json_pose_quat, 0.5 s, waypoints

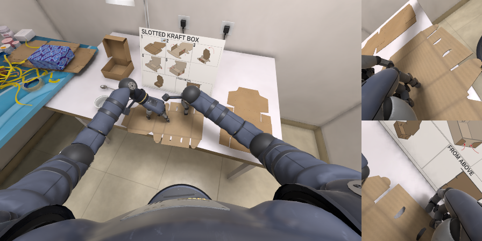R 572 -63 730, -8 1 -100, 100 -3 -8, 32, tips 16 16 107, 15 82 109, 6 44 75, -10 40 66, -21 39 59. L 514 76 729, 0 0 -100, 24 97 0, 61, tips 15 5 125, 15 -98 126, 6 -44 74, -10 -40 66, -21 -39 60. Base. Head -5 58. Camera 117 -6 1344, 52 -4 -85, -8 -100 0
{"right": {"position": [0.572, -0.063, 0.730], "rotation": [0.029, -0.717, -0.696, 0.026], "gripper": 0.032, "thumb": [0.016, 0.016, 0.107], "index": [0.015, 0.082, 0.109], "middle": [0.006, 0.044, 0.075], "ring": [-0.010, 0.040, 0.066], "little": [-0.021, 0.039, 0.059]}, "left": {"position": [0.514, 0.076, 0.729], "rotation": [0.000, 0.122, 0.993, -0.001], "gripper": 0.061, "thumb": [0.015, 0.005, 0.125], "index": [0.015, -0.098, 0.126], "middle": [0.006, -0.044, 0.074], "ring": [-0.010, -0.040, 0.066], "little": [-0.021, -0.039, 0.060]}, "base": [0.000, 0.000, 0.000], "head": [-0.080, 1.018]}

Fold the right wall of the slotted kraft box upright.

{"right": {"position": [0.533, -0.053, 0.759], "rotation": [0.032, -0.715, -0.698, 0.028], "gripper": 0.027, "thumb": [0.016, 0.016, 0.106], "index": [0.017, 0.071, 0.106]}, "left": {"position": [0.514, 0.077, 0.722], "rotation": [0.000, 0.119, 0.993, 0.002], "gripper": 0.060, "thumb": [0.014, 0.003, 0.125], "index": [0.014, -0.098, 0.125], "middle": [0.006, -0.044, 0.075]}, "head": [-0.079, 1.018]}
